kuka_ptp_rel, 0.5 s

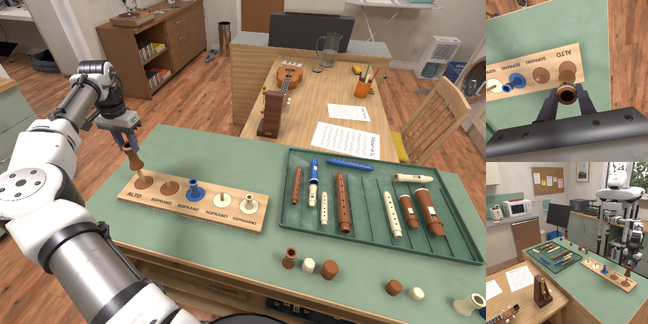R joints -62 97 91 54 -96 -94 19, 792 375 185, 0 0 -100, 21 98 0, 34. Torso joints 674. Base. Camera 253 4 650, 72 3 -69, 5 -100 0

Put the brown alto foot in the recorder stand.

PTP_REL {A1 0.11, A2 -0.77, A3 0.17, A4 -0.23, A5 0.55, A6 0.54, A7 0.17}
GRIP(0.1)
